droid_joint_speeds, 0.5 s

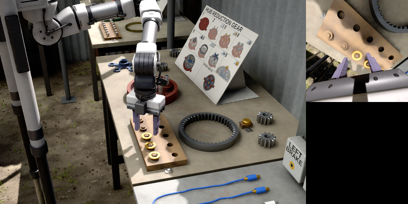R joints 8 100 101 118 86 76 20, 419 -393 61, 0 0 -100, 59 -81 0, 55. Torso joints 680. Base. Camera -37 -1267 726, 42 76 -50, 87 -49 -1

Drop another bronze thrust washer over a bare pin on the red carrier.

[0.02, -0.03, 0.06, 0.00, 0.07, -0.03, -0.03, 0.80, 0.000, 0.000, 0.000, 0.000]
